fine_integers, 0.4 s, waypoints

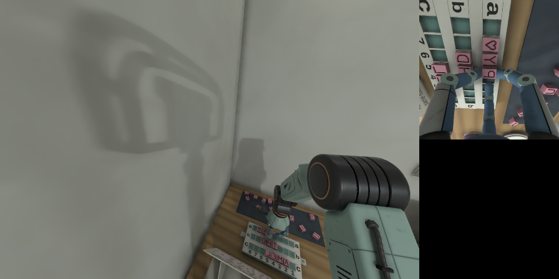R 451 -132 38, 0 0 -100, 54 -84 0, 25, tips 0 -22 146, 18 12 147, -14 8 145. Base. Camera 65 203 742, 90 -7 -44, -7 -100 0
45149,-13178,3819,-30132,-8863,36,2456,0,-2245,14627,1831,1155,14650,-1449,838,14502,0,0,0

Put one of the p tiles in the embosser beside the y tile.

45165,-13195,3256,-30140,-8852,24,990,0,-1953,14503,1585,794,14529,-1448,794,14470,-2,1,0
